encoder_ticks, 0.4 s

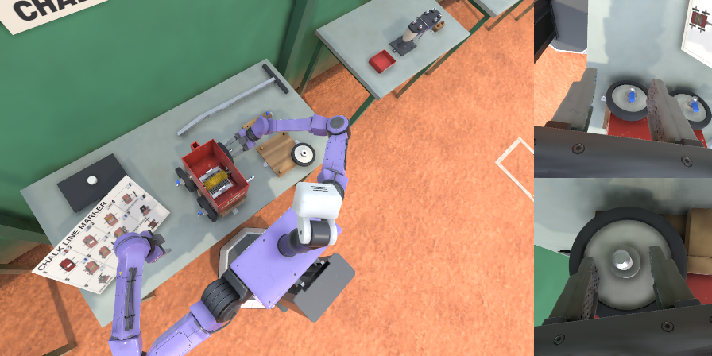R joints 89 64 60 97 145 38 61, 524 -195 89, 23 77 -59, -96 9 -25, 52. L joints 155 94 38 134 -34 -114 -13, 347 286 261, -2 -25 -97, 100 -8 0, 52. Torso joints 746. Base. Camera 128 197 1321, 13 -33 -93, -68 -71 15
3058,2772,2736,3149,3694,2481,2739,52,3815,3116,2480,3570,1658,752,1898,52,746,0,0,2048

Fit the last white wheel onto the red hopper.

3265,2893,2584,3269,3417,2519,2979,55,3815,3116,2480,3570,1658,751,1898,52,746,0,0,2048
